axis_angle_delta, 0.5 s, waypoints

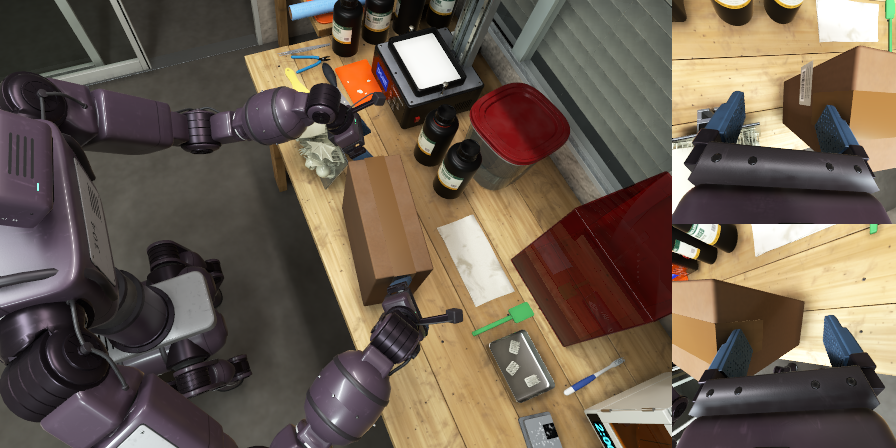R 685 -293 985, 54 38 -75, 9 -91 -40, 89. L 740 106 994, 54 -29 -79, -28 -95 16, 88. Camera 415 -428 1898, 18 36 -91, 93 -36 5

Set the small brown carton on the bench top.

right position: -1.2 -1.7 1.0; rotation: -0.16 0.06 0.99 1.6; gripper: 9.4
left position: -0.6 1.3 1.0; rotation: -0.67 -0.09 -0.73 1.2; gripper: 9.4
